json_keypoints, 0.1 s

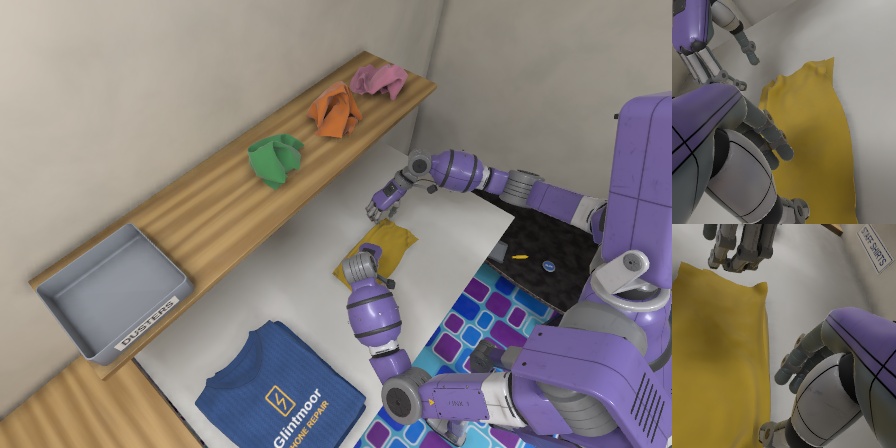R 600 -98 871, 0 0 -100, 38 93 0, 36, tips 15 21 125, 21 72 125, 4 73 125, -12 73 121. L 518 81 870, 0 0 -100, -37 93 0, 36, tips 15 -21 124, 21 -72 125, 4 -72 125, -13 -73 121. Base. Camera 288 509 1826, 36 -42 -83, -76 -65 0
{"right": {"points": [600.7, -98.6, 990.6, 589.8, -124.3, 870.6, 611.1, -72.3, 870.6], "thumb": [15.5, 21.2, 124.6], "index": [20.8, 72.3, 125.2], "middle": [3.6, 72.7, 125.0], "ring": [-12.3, 72.9, 121.4]}, "left": {"points": [517.8, 80.7, 990.4, 507.6, 106.7, 870.4, 528.6, 54.4, 870.5], "thumb": [15.1, -21.0, 124.2], "index": [21.2, -72.5, 125.4], "middle": [3.9, -72.3, 125.0], "ring": [-12.9, -72.6, 121.2]}, "base": [0.0, 0.0, 0.000]}

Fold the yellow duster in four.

{"right": {"points": [600.7, -98.6, 990.6, 589.9, -124.2, 870.6, 611.0, -72.3, 870.7], "thumb": [15.4, 21.4, 124.6], "index": [20.8, 72.1, 125.2], "middle": [3.7, 72.7, 124.9], "ring": [-12.3, 73.0, 121.4]}, "left": {"points": [518.9, 80.7, 990.6, 507.7, 106.9, 870.7, 528.9, 54.4, 870.6], "thumb": [15.0, -21.1, 124.2], "index": [21.2, -72.3, 125.4], "middle": [4.6, -72.6, 124.3]}, "base": [0.1, 0.1, 0.000]}
